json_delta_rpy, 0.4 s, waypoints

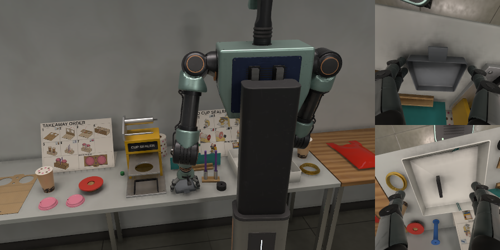R 407 -189 989, 0 0 -100, 0 100 0, 126, tips 0 -75 146, 12 74 147, -12 74 147. L 288 303 780, 27 6 -96, -22 97 0, 122, tips 0 70 145, 12 -69 146, -12 -69 146. Base. Camera -1057 253 1760, 91 2 -42, 0 -100 -3

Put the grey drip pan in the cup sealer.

{"right": {"position": {"x": 0.1, "y": 0.1, "z": -0.1}}, "left": {"position": {"x": -0.5, "y": 0.0, "z": 0.1}, "grip": 0.94, "thumb": {"thumb_x": 0.0, "thumb_y": -3.0, "thumb_z": 0.1}, "index": {"index_x": 0.0, "index_y": 3.6, "index_z": 0.0}, "middle": {"middle_x": 0.0, "middle_y": 3.0, "middle_z": 0.0}}}
